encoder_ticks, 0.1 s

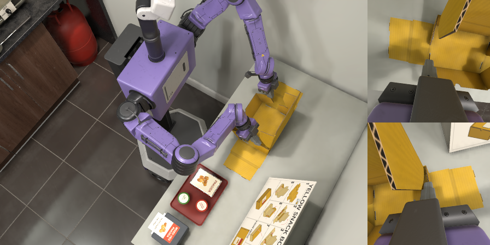R joints 96 18 67 104 -104 -88 131, 536 -15 75, 62 -7 -78, -11 -99 -1, 0. L joints 148 14 10 121 -50 -21 51, 491 219 101, 31 -3 -95, -8 -100 0, 0. Torso joints 775. Base. Camera 607 -582 1531, -26 31 -91, 86 50 -8
3143,2251,2813,3236,867,1044,3541,0,3737,2203,2159,3423,1475,1811,2629,0,775,0,0,2048

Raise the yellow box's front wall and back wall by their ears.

3141,2250,2813,3232,867,1047,3537,0,3640,2252,2216,3302,1547,1689,2580,0,774,0,0,2048
